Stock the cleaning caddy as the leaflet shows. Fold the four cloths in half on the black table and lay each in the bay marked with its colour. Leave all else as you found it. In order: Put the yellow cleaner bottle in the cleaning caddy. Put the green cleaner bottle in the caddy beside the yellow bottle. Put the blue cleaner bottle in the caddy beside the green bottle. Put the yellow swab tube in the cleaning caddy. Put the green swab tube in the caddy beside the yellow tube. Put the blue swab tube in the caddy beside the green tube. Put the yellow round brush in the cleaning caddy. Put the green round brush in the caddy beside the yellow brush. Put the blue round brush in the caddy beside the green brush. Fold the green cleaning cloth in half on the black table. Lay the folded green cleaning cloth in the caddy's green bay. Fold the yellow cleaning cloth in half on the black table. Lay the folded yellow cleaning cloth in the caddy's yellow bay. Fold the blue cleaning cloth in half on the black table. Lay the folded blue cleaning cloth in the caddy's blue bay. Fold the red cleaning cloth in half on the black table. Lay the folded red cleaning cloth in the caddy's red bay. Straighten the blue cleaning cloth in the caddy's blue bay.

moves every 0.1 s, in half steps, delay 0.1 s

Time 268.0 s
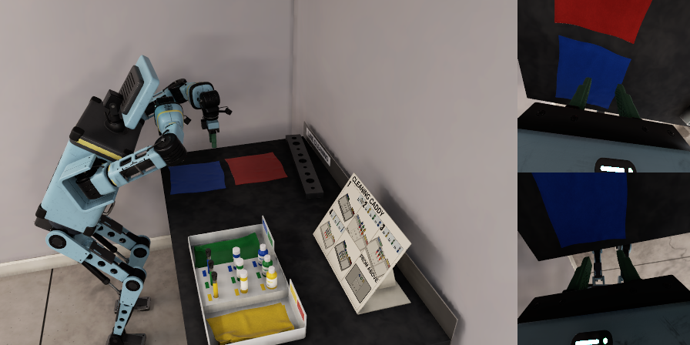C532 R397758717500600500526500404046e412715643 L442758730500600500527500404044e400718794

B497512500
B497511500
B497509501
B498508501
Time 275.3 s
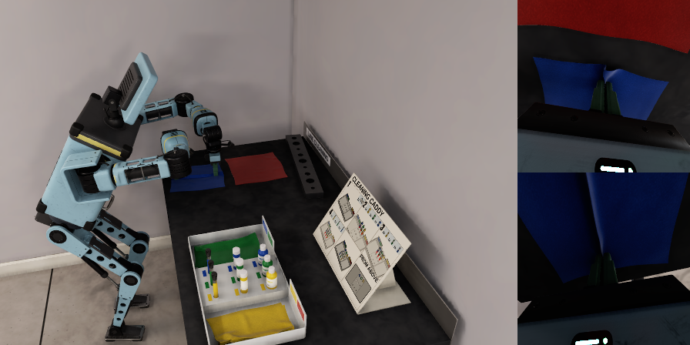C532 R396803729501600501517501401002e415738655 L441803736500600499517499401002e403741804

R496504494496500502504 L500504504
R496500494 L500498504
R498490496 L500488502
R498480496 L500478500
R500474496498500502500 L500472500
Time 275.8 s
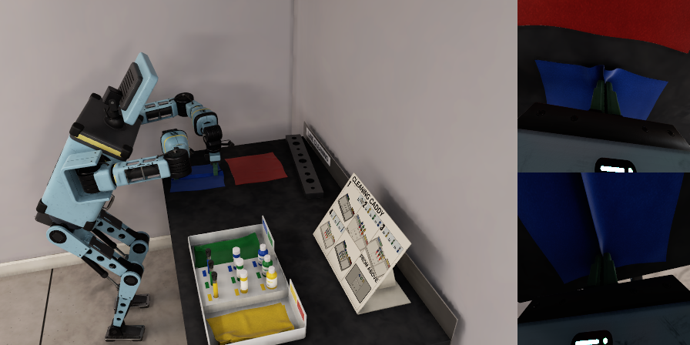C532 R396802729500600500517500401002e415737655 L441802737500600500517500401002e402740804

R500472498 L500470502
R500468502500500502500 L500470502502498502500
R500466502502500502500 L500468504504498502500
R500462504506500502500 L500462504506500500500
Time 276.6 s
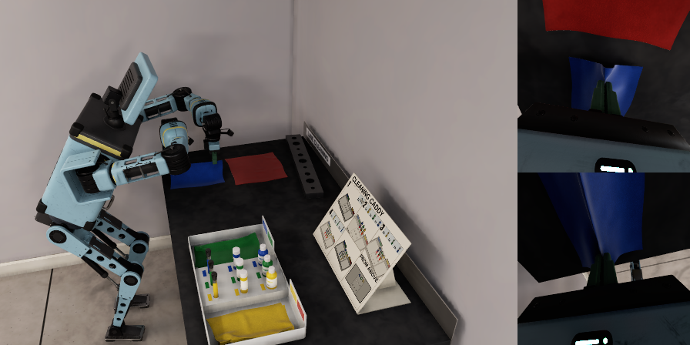C532 R395787730498600505517505402002e414731653 L441787739498600506518506402002e402731802

R496462522514500502500e496484500 L496460522514500502500
R496462528514500502500 L496462528516500502500
R496466532516500504500 L494466532516500504500
R494468532516500504500 L494468532514500504500e490466498
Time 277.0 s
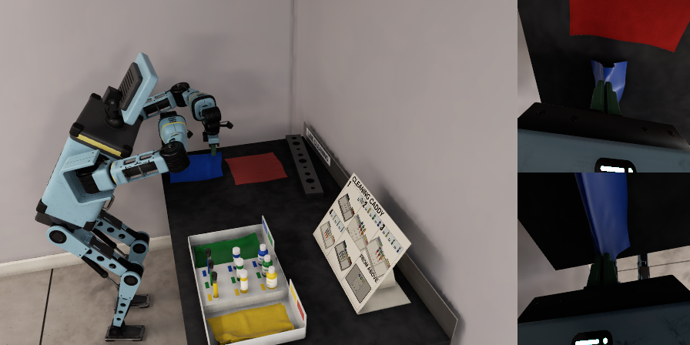C532 R395778735496599515517515403002e414728652 L440778743497599517517517403002e401725800

R494472528514500502500 L494470528514500502500e488460496
R496478522510500500500 L496478520510500502500e492474496
R498486514506500500500 L498486512506500502500e496488498
L500494508504500500500e498492498
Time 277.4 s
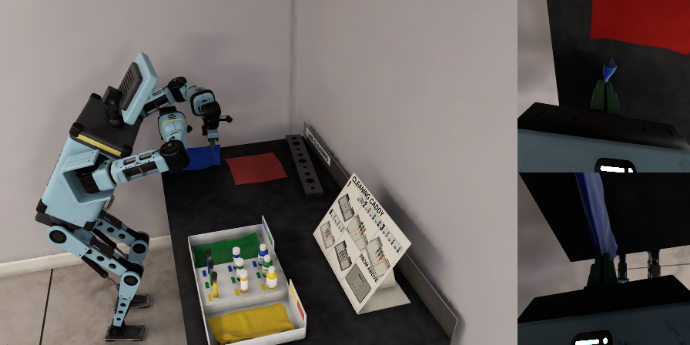C532 R394772741495597524516525405002e413727653 L439771749495596526517526405002e399718800

R500498502502500500500
hold
hold
hold
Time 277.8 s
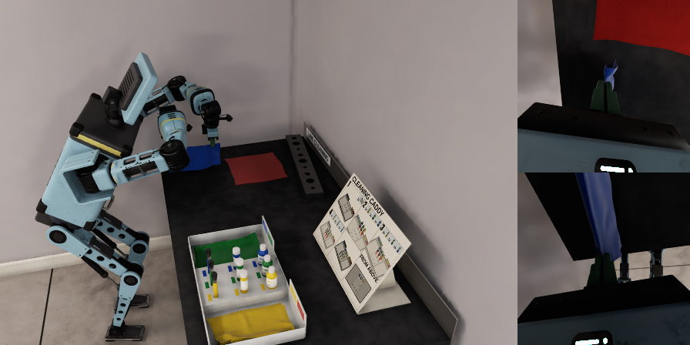C532 R393771742495596526516526405002e413727653 L439771750495596528517528406002e399717800

hold
hold
hold
hold
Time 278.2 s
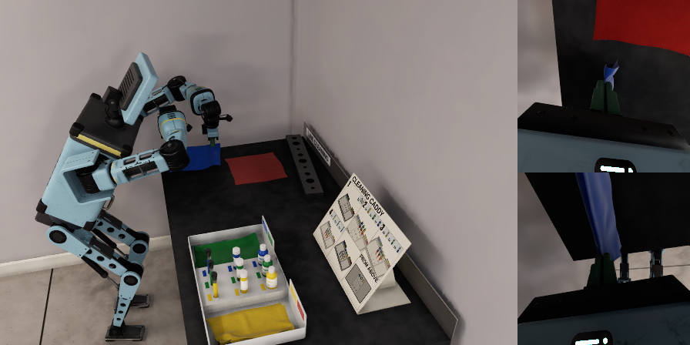C532 R393771742495596526516526405002e413727653 L439771750495596527517528405002e399717800

hold
hold
hold
hold
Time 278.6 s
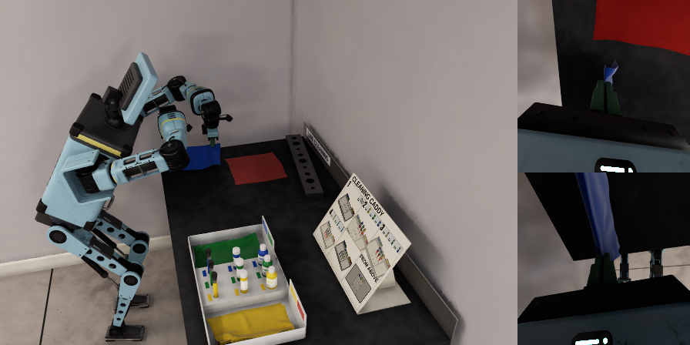C532 R393771742495596526516526405002e413727653 L439771750495596527517528405002e399718800

hold
hold
hold
hold
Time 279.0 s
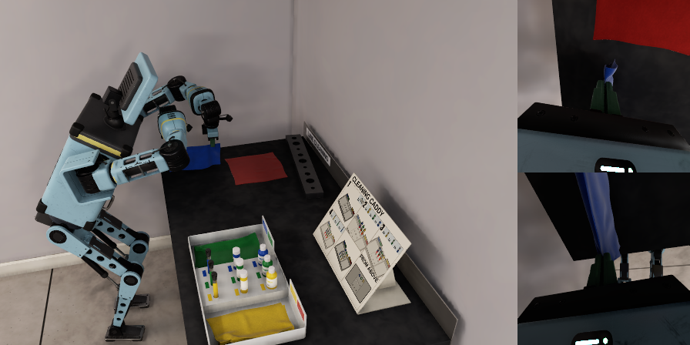C532 R393771742495596526516526405002e413727653 L439771750495596527517528405002e399718800

hold
hold
hold
R500506498 L500506496
R502512494 L500512492
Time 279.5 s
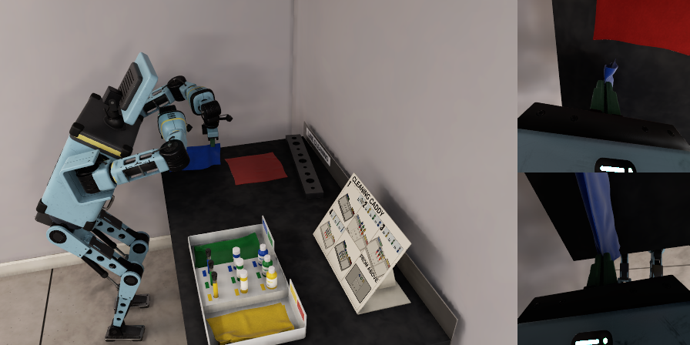C532 R393771742495596526516526405002e413727653 L439771750495596527517528405002e399718800

R504518488502500500500 L502518486
R504520480 L504520480
R504520472502500500500 L504520472
R506516464 L506516464
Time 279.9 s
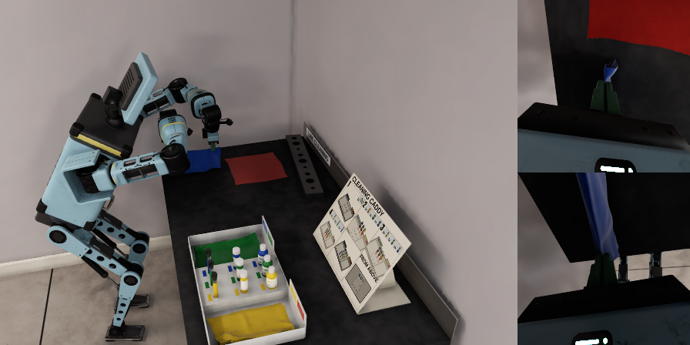C532 R394775738495596527517527405002e414730650 L439775747495596527517528405002e400719798

R508514460 L506514460
R508516460 L506516460
R506520460 L506520460
R506522460 L508520460
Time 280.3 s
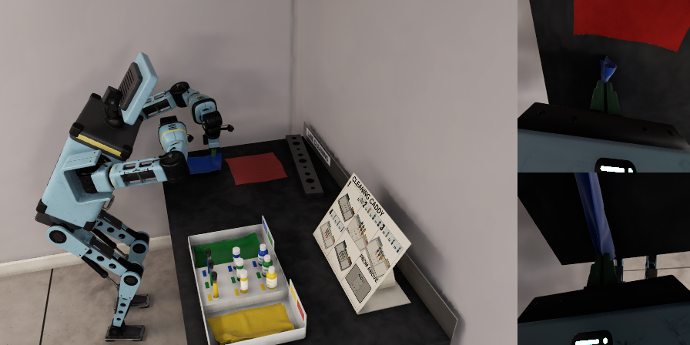C532 R396779730495596527517528405002e415733641 L441778738495596528517528406002e403721790

R508522460 L508522460
R506524462 L506526460498502500500
R506528464498500500500e494508464 L506528464
R506532466 L506530466498500498500
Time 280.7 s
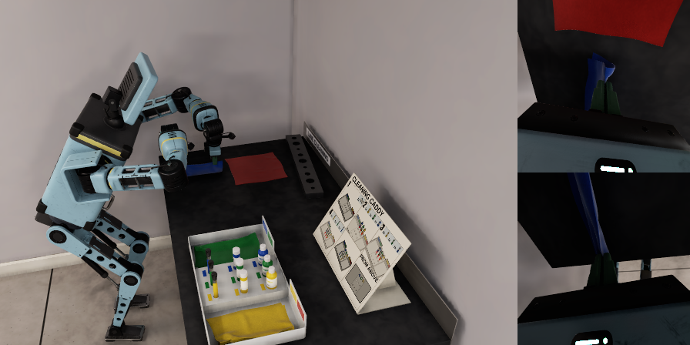C532 R397784721495596527517528405002e414737632 L442784729495596527516527405002e405725782

R506532468498500500500 L506532468
R506534470 L506534468498500500500
R506532474498500500500 L504532472
R504532476 L504532476
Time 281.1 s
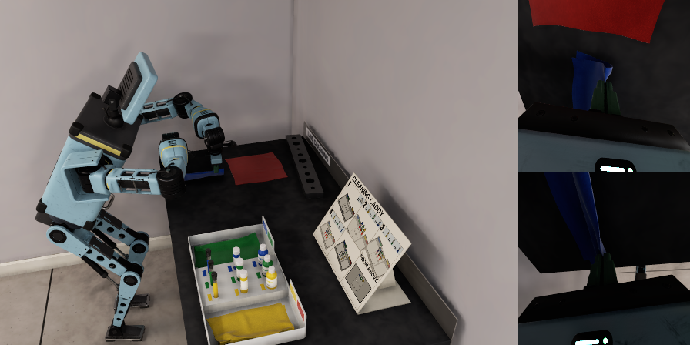C532 R398792714495596526517526405002e413740625 L444791722495597525516526405002e407729775

R504530480 L504532480
R502528480 L502530482
R502524484 L502524484
R502520490 L502520488
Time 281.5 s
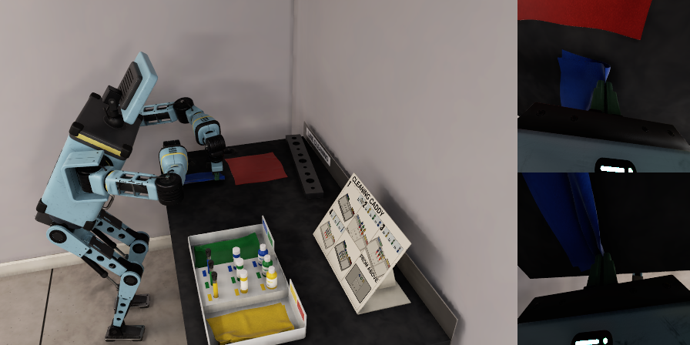C532 R399798710495597525517526405002e412744620 L444797718495597525516526405002e408733771

R502516494500500498500 L502514494
R502510496 L502510496
R500504498
hold
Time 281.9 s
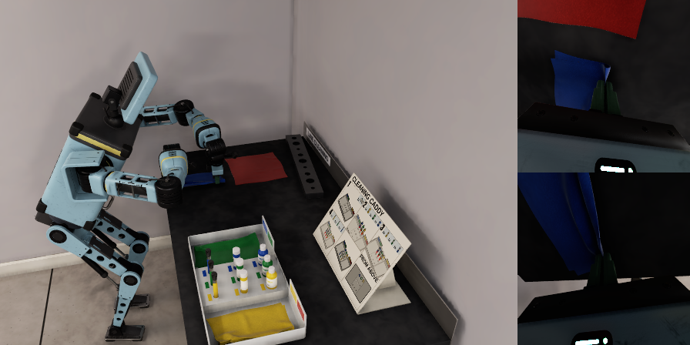C532 R399801709495597525517526405002e411746618 L445800716495597525516526405002e408735768

hold
hold
R500500500500500500529 L500500500500500500529
hold
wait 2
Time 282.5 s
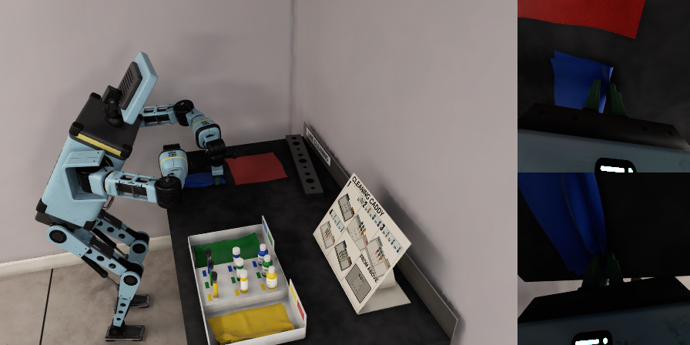C532 R399801709495597525517526405021e411746618 L445800716496597525516526405021e408735768

hold
hold
R500498498498500500500 L500498500496500500500
R502494498494500500500 L500494500492500498500
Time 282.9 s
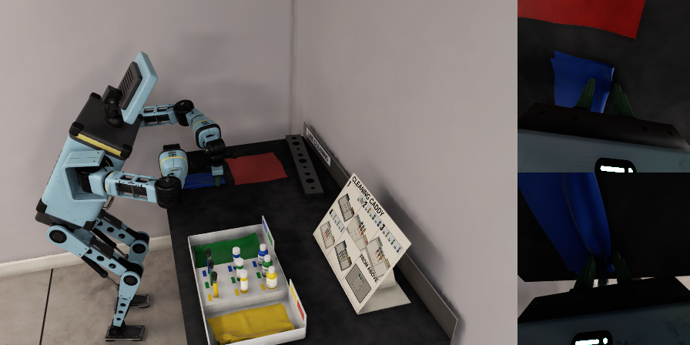C532 R399801708495597525517526405031e411746618 L445800716496597525516525405031e408735768

R502490498488500498500 L500492500488498498500
R500490500482500496500 L500490500484498496500
R498492502476500496500 L500490502478500496500
R498492504474500496500 L498492504474500496500
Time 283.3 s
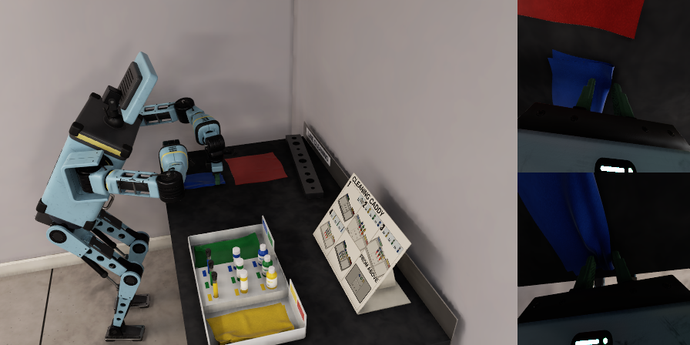C532 R400799708497599517517517403031e412743623 L445799716497599517518517403031e408735774

R498494504478500496500 L498496506478500496500
R500496502486500498500 L500496504486500498500
R500498500492500500500 L500498500494500500500
L500500498498500500500
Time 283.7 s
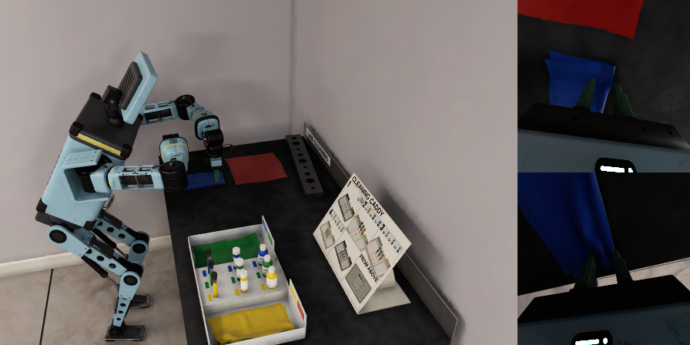C532 R399798709500600501517501402031e414738633 L444797717500600501518501402031e407735784

hold
hold
R498502510500500500497e500492512 L498502510500500500497e500492512
R496502520 L496502520500500500494
R492502532 L492502530
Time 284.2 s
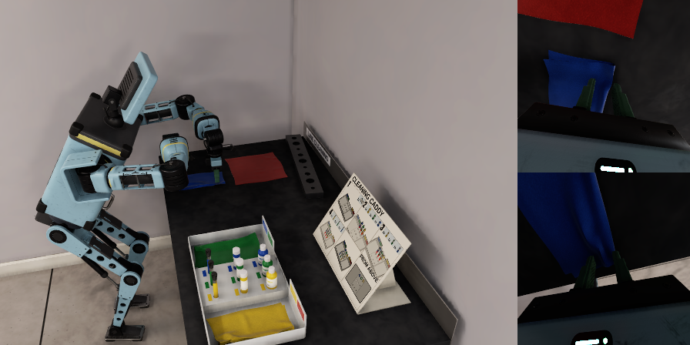C532 R399798709500600500517500402031e415737635 L444798717500600500518500402028e407735785

R490504540502502498500 L492502538500500500497
R492510534 L492508536
R494512524 L494510528
R498516512500500500494 L496514516
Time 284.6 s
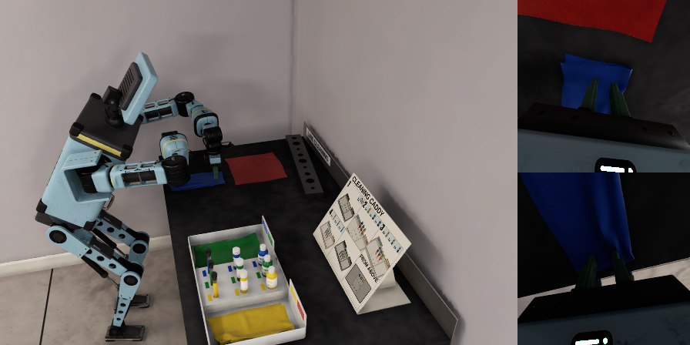C532 R398799717500600500517500401028e415737642 L443798725500600500518500402022e406735793

R500518502 L498516506
R500516498 L500516502
R500512500 L500514500
L500512500
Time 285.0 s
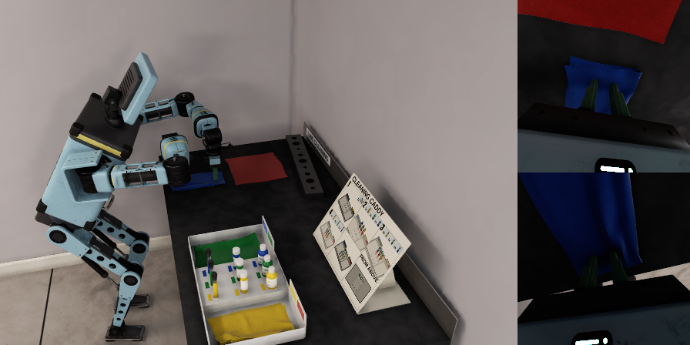C532 R397803718500600500517500401022e416740644 L442802727500600500517500402022e405736795

R502506502500502500500 L500508500498502500500
R502506506500504500500 L502504498498504500500
R502506510502506500497 L502504498500506500500
R504506510502508500509 L504504496500508500500
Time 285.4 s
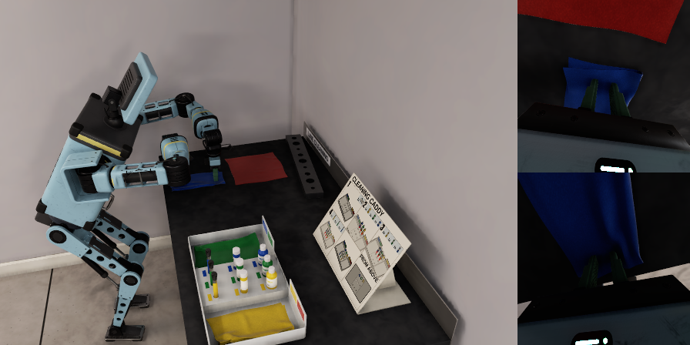C532 R397803718500600500515500401022e416740645 L442803727500600500516500401022e405737795

R504506510502510500500 L506504494500508500500
R504506512500510500500 L506504494500508500500
R504506512502508500500 L506504494500508500500
R504506510502508500500 L506504496500508500500
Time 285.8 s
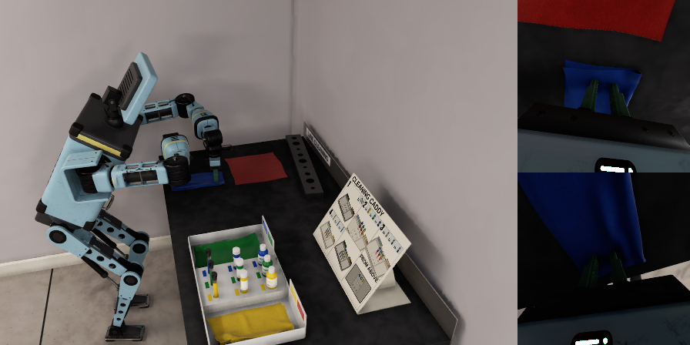C532 R398803720500600500508500400022e416740646 L443803726500600500510500401022e406737794

R504504508502506500500 L506504494498508500500
R502498508 L504502496498506500500
R502490504 L502500498500504500500
R502482500 L502490498
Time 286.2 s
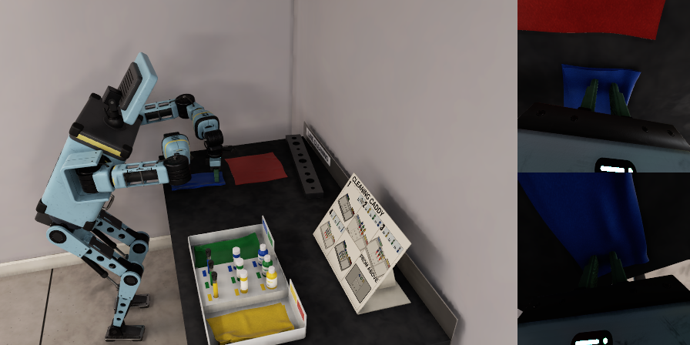C532 R398803722500600500504500400022e416740647 L444803725500600500506500400022e406738793

R500478494500500500503 L502482496
R500480482500498500503 L500478494
R504486470500496500500 L500478488500498500503
R506492460500494500500 L504484474500494500500
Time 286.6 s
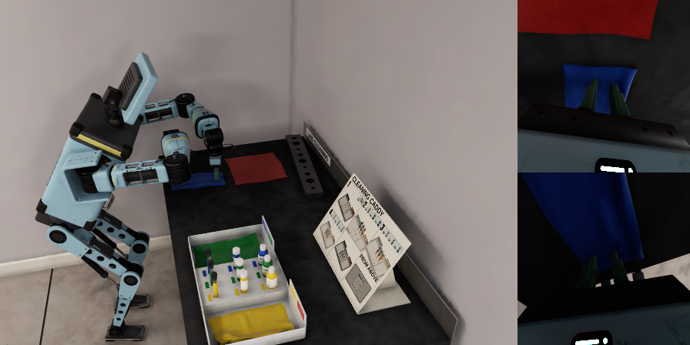C532 R398799720500600500505500400024e416738645 L444800725500600500504500400022e406736792

R506496454500494500500 L504492462500492500503
R504498460500494500500 L504496464500492500500
R504498472 L502498474
R502500486 L500498488500498500500
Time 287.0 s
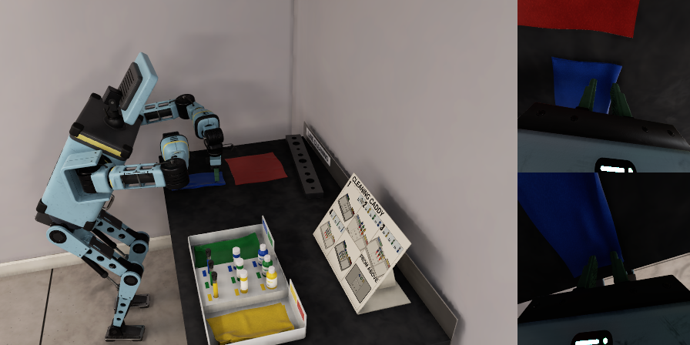C532 R400797711500600501509501400024e415738636 L445797718500600500509500400026e407735786

Re498490500 L500500496
hold
hold
R500502498502496500500 L500502498500498500500
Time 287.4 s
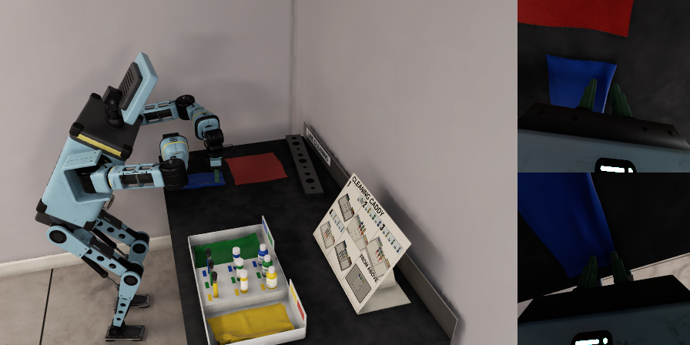C532 R400797710500600500510500400024e414736634 L445797716500600500510500401026e407735784

R502504494502494500500 L502504498502494502500
R504506488502494500500 L502508496504492502500
R504508486504492502500 L500512494504492500500
R502510488504492502500 L500514494502494500500
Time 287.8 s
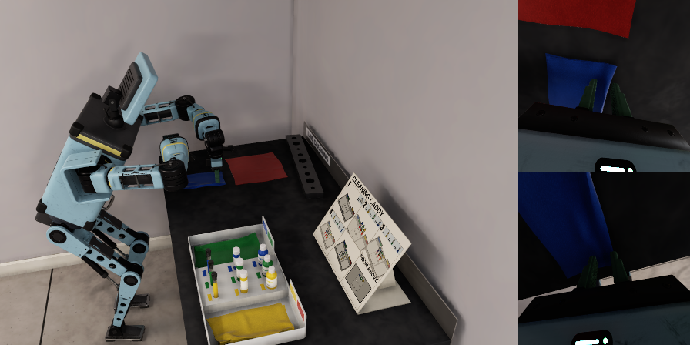C532 R400798708500600502513501401024e414737632 L445798716499600502514502401026e408736782

R502512492 L502514496502496500500
R500516496500498500500 L502514500
R500516500 L500514500
R500514500 L500512500e500502500
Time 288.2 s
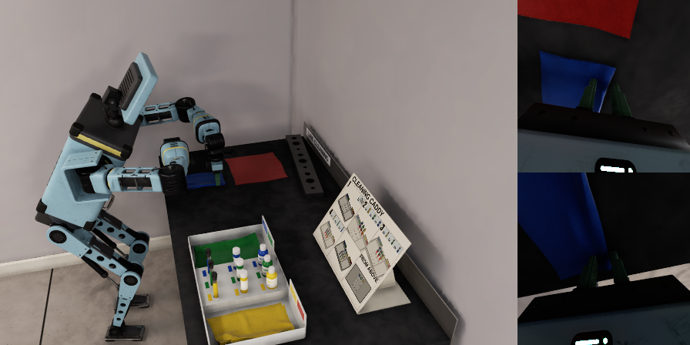C532 R401801706499600503517503402024e414740629 L445801715499600503517503402026e408737781

R500512500 L500510500e500496498
R500510500 L500508500
R500506500
L500506500
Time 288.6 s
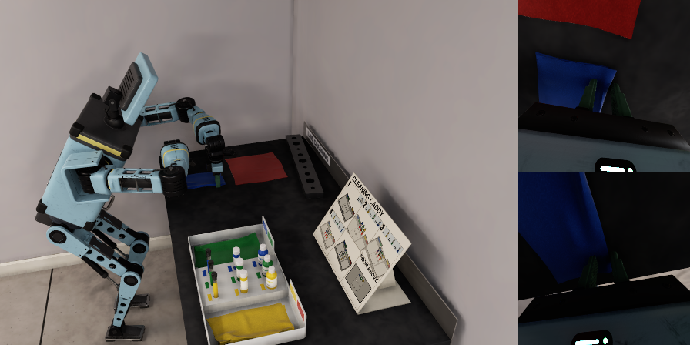C532 R401803706499600503517503402024e414741629 L445803715500600503517503402026e408737780

R500506500500500500500
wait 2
R500506502500500500497 L498506502500500502496
R500506502500500500493 L498506502500500502493
R500506502 L498506504
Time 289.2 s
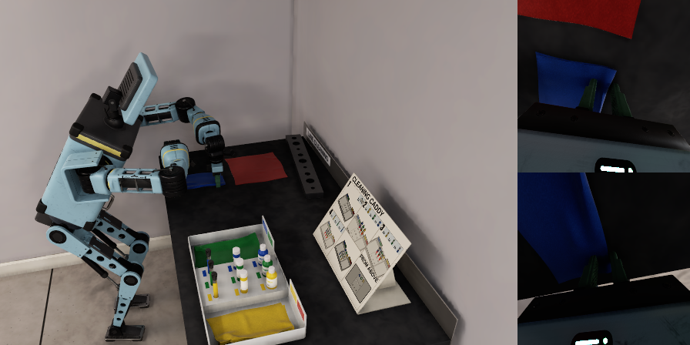C532 R401803707499600504518504402021e414741629 L445803715499600503517503402026e408737780

R500506502498500500497 L498506506
R500506504
R500506504498500500495 L500506504498500500493
R498506506500500500500
